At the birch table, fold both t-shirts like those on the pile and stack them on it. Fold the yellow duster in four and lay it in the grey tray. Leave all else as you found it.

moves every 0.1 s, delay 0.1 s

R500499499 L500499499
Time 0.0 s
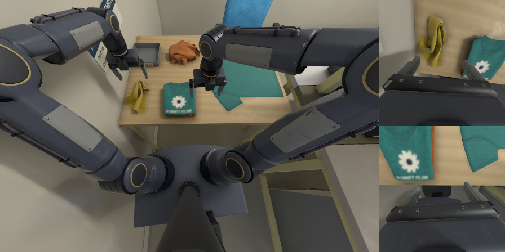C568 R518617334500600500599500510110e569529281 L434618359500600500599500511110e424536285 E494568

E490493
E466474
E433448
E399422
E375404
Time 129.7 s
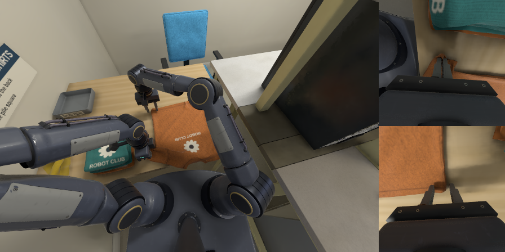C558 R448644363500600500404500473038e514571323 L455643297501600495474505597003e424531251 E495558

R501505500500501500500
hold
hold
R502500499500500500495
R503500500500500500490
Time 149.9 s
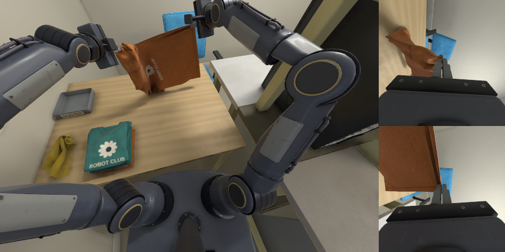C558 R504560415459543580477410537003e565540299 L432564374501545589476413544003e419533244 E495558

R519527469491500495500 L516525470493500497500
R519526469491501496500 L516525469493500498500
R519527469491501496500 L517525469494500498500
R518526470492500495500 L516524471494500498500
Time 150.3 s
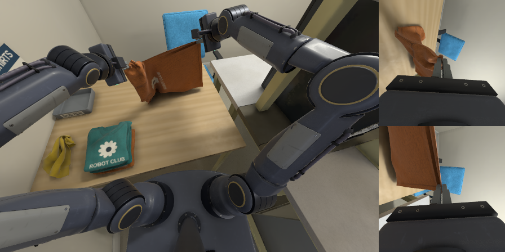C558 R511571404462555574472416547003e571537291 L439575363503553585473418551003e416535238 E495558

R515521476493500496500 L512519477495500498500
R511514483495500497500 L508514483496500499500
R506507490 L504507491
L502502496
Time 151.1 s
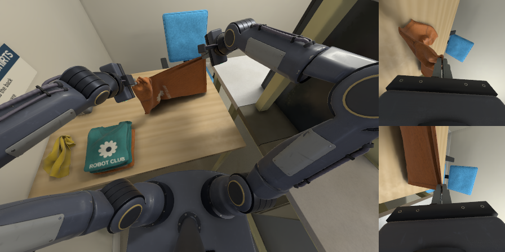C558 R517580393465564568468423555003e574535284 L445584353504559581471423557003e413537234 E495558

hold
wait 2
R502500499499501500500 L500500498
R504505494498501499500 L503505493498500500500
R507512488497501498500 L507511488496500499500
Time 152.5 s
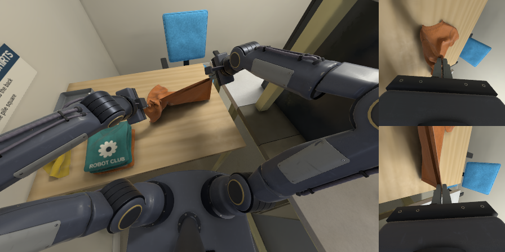C558 R527599377473576559465435568003e577534275 L456601336508572569468436570003e411539231 E495558

R517528475492502497500 L515526474490500499500
R517528475492502496500 L515526474490500499500
R516528475492502496500 L515526474490501499500
R516528475492503496500 L515526474490501498500
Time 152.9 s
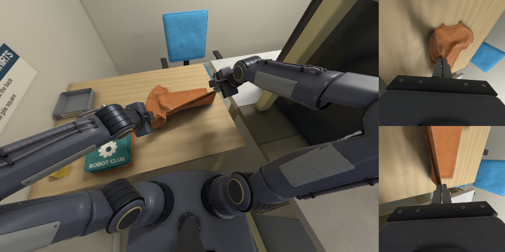C558 R534610367478583551464445575003e577533271 L462612326509580560468446577003e411538233 E495558

R516528474492503497500 L515525473490501498500
R516527473492502497500 L516525473490500499500
R517526473492503497500 L516524472489501500500
R517526473491504496500 L516523472489502500500
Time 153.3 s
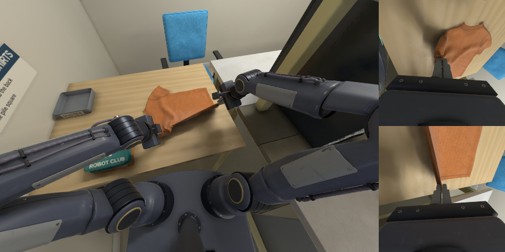C558 R540622357483589542465454582003e578533269 L468622316511587549467457584003e413537236 E495558

R517525472490504496500 L516522470488502500500
R517524471489504496500 L517521469488502500500
R518522470490504497500 L518519469488502501500
R518521468490505497500 L518519467488502501500
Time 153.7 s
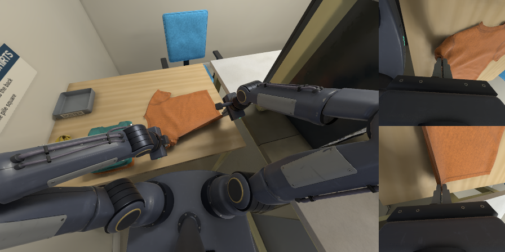C558 R546632347489594531467467589003e578533268 L475631304512593535469470590003e417534242 E495558

R518518468490505497500 L518517466488502501500
R518515469490505497500 L517514467488503501500
R515511474492504498500 L515510473490503501500
R511507481495503498500 L510507480492502501500
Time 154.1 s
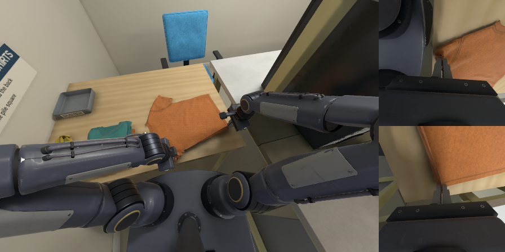C558 R554640334494598518473481594003e578533266 L482638291512597519472485595003e423532249 E495558

R506503489 L505504489
R503501496
hold
hold
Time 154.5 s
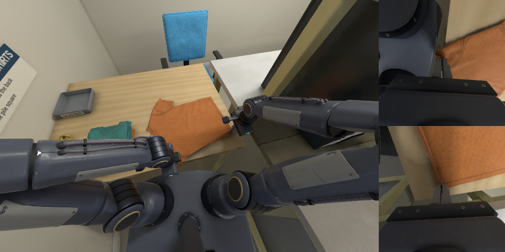C558 R556642329496599514475485596003e578533264 L485640286511599512474491596003e426531252 E495558

R500500500499500500510 L500500499500500500510
R500500499499500500515 L500500499500500500516
R500501499
R501501498 L499499499499500501520
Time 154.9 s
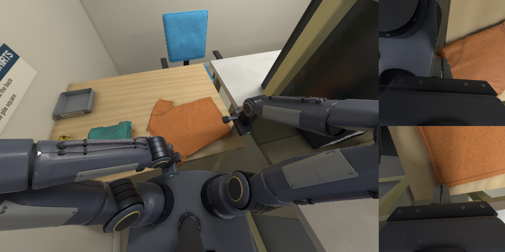C558 R556642329496599513475486596003e578533265 L485640286512599513474491596003e426531252 E495558

R501501496 L500498499
R501499492 L501496499500500500500
R502497488 L501492498
R503495485 L501487498
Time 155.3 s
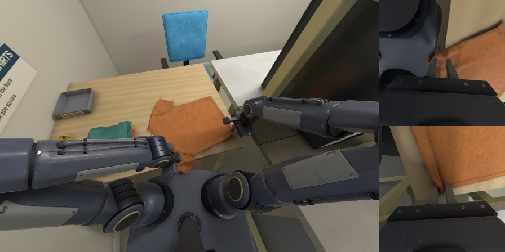C558 R557642327496599513475486596018e578533262 L485639286511599512474491596023e425531251 E495558

R504491484 L500483497
R504486484500500500508 L500480498500500500503
R502477488 L500476500
R500472493 L499474503
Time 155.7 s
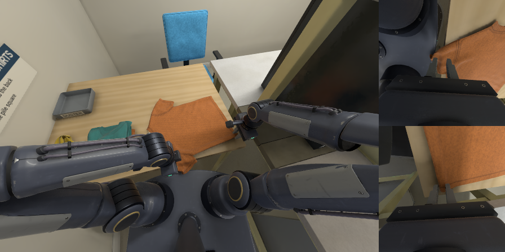C558 R559639321496599513475486596018e578532254 L485633285511599512474491596023e421532247 E495558

R500479497 L499482502
R500492499 L499493501
hold
hold
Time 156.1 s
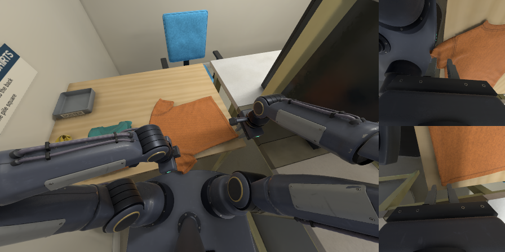C558 R559631320496599513475486596026e577533247 L485626286511599512474491596026e418534244 E495558

hold
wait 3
R499500500 L501500501
R499500501
hold
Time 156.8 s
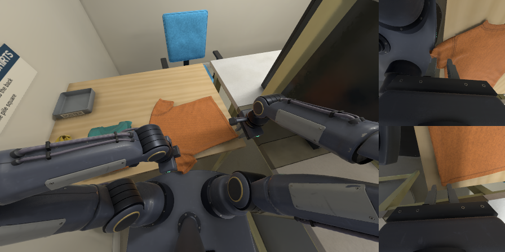C558 R559631320496599513475486596026e577533247 L485626287511599512474491596026e418533244 E495558

hold
hold
R499498503 L498499505500505501500
R497497508499499499500 L496497511500510502503
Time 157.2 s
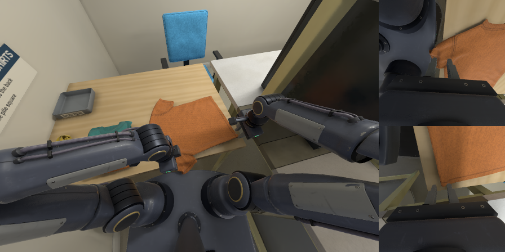C558 R559631320496599513475486596026e577533247 L485626287511599512474491596026e418533245 E495558

R495496513498499499500 L495496518499514502500
R494495516497499499503 L494495521499517503500
R494495518 L493495523499519504500
R494495518498499499500 L493494524499520503500
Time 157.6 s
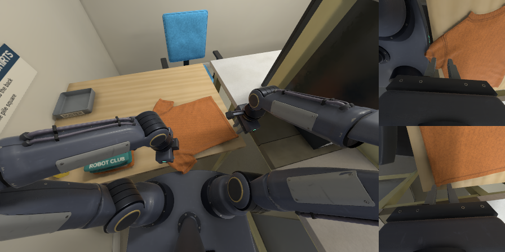C558 R557629326497599510473490596026e578533254 L483624295509599508496492600029e421532247 E495558

R494495517497500499500 L493495523499520503500
R493495517497499499500 L493495523499520503500
R493496517497499500500 L494496523499520504500
R494496517498499500500 L494497524499520504503
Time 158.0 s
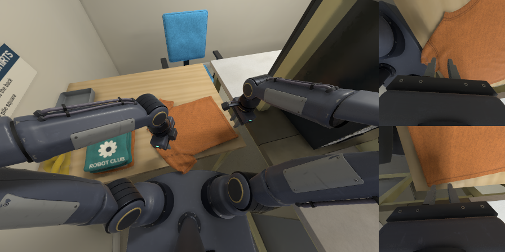C558 R554628333498600506472494596029e578533263 L480623304507600504525494597029e425531252 E495558

R494496517497500499503 L493497524499520504500
R493497517497500499500 L493497523499520503500
R493498517498499499500 L493498523499519503500
R494498517498499499504 L493499523499519503500
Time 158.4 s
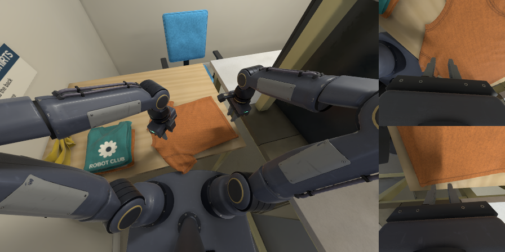C558 R551627341499600502472498596029e578534273 L477622314503600501552498586032e429530259 E495558

R494498517 L493499523500520502500
R493499517499499500500 L493499522500520501500e508501513
R493500516 L493499522501520501500
R493500517 L493500523501520500503
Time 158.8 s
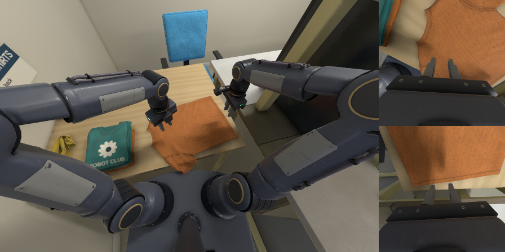C558 R548626349500600499470500595033e576536283 L474621325500600500576500565032e433531267 E495558

R493500517 L492500524500520500500
R493500517501499500503 L492501523500520500500
R493500517 L493501523500520500500
R493500517 L493501523500520500503
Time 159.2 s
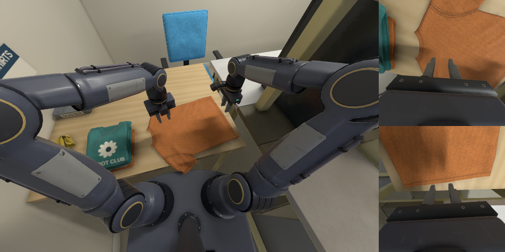C558 R546627355500600500469500595033e575537288 L471622334500600500590500544035e434532272 E495558

R493500517 L492501523500520500500
R493500516500499500500 L492501523501520500500
R493500516 L492501523501520500500
R493500517 L493502522500520500500
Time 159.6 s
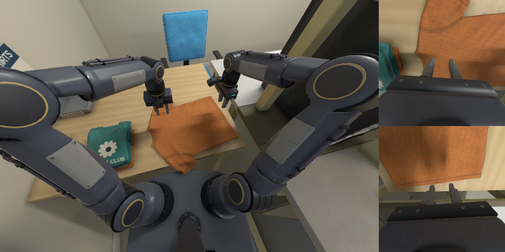C558 R543627363500600500468500595036e573540295 L468622344500600500599500517036e435534279 E495558

R494500517 L493502522500521500503
R494500516500499500503 L493502522500520500500
R494500515 L493501521501520500500
R493501515 L493502521500520500500
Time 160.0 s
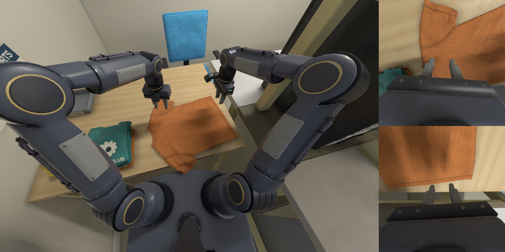C558 R541627370500600499468500595036e571543301 L465623354500600499599500487039e435537286 E495558

R494501514 L494503521500520500500
R495502514 L493503521500519500500
R495502514501499500500 L493504520501520500500
R494503513 L494505520501520500500
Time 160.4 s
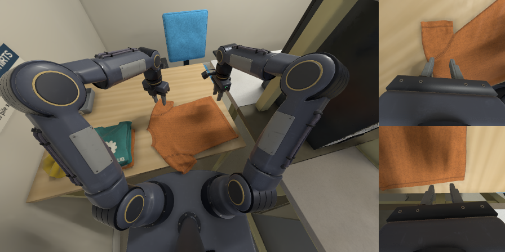C558 R538628376500600499468500595039e568546307 L463625362500600499592500460039e434542293 E495558

R494503513500499500500 L494506520500520500500
R494504513500499500500 L494506520500520500500
R495504513 L493507519500520500500
R495504513 L494508519501520500500
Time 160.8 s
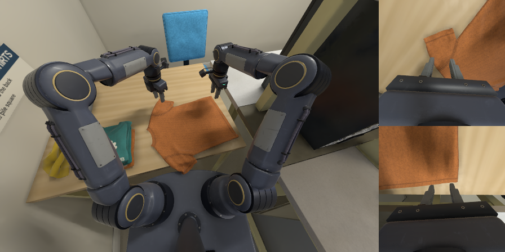C558 R536630382500600500466500594039e565550313 L460628372500600499573500432039e433548301 E495558

R495505513500499500500 L495508519501520500500
R495506512 L494509519500520500500
R495506512 L494509518500520500500
R495506511501499500500 L495509517500519500500
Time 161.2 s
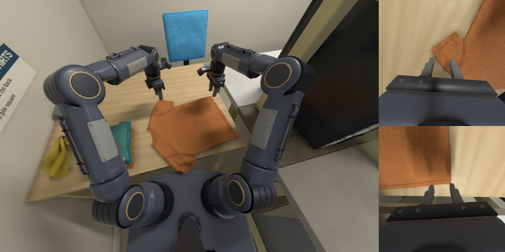C558 R534632387500600499465501594039e563553317 L457631379499600499554500416039e433553306 E495558

R496504509 L496508514501515500500
R497503506 L497506510501511500500
L498502504
L499500501500502500500
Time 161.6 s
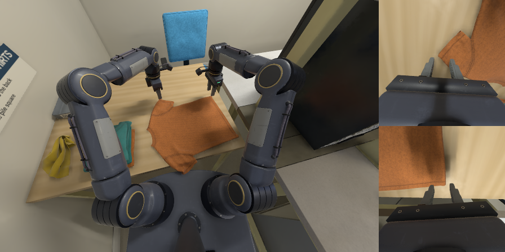C558 R532634391500600500464500593039e561556320 L456634385500600500536500407039e433558311 E495558

hold
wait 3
L500499498
L500498498
hold
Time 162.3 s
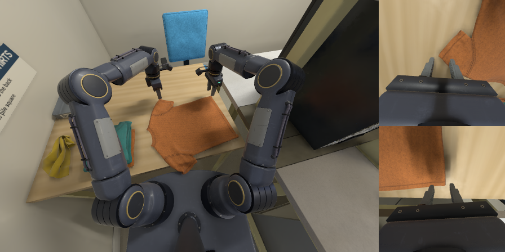C558 R532634391500600500464500593039e561556320 L456634385500600500536500407039e433558312 E495558

hold
R500499499
hold
R500501499 L500502499
R500505499 L499506499
R499511499 L499511499
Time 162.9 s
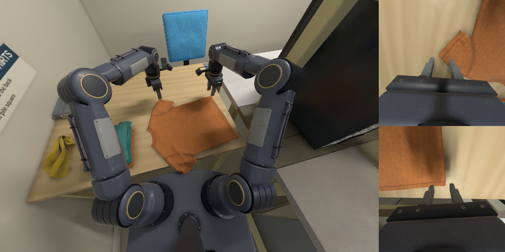C558 R532635391500600500464500593039e561556320 L456635385500600500536500407039e433558312 E495558

R499515498 L499515500
R499518498 L500518500
R500519499 L499519499
R500516499 L500516499
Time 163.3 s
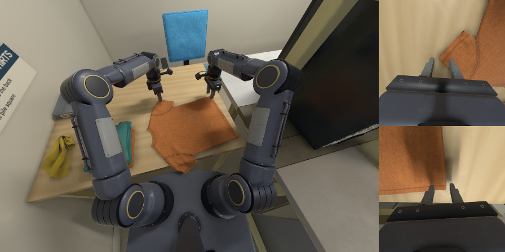C558 R532641391500600500464500593039e561558321 L456641385500600500536500407039e432560313 E495558

R500511499 L500511499
R500507499 L500507499
hold
hold
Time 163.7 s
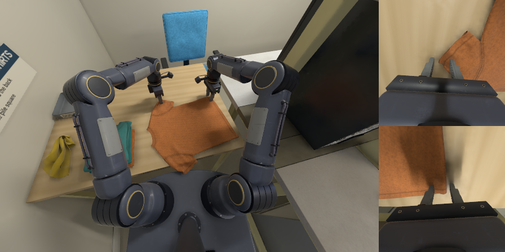C558 R532646391500600500464500593039e561560323 L456646385500600500536500407039e432562314 E495558

hold
R500501498500500500494 L500502498500500500495
R500501497500500500489 L501502497500500500490
R501501496 L501502496
R501501496500500500485 L501501496500500500491
R501501496 L501502496
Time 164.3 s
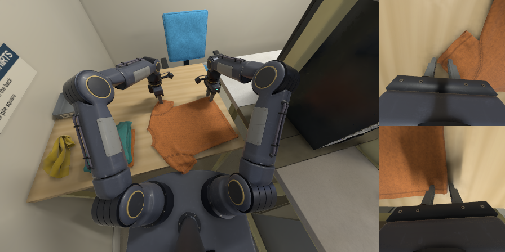C558 R532646390500600500464500593029e561559323 L456646384500600500536500407028e432561314 E495558

R501501496500500500494 L501502496500500500495
R502501496 L501501495
R501501496500500500496 L501502496500500500496
R501501496 L501502496
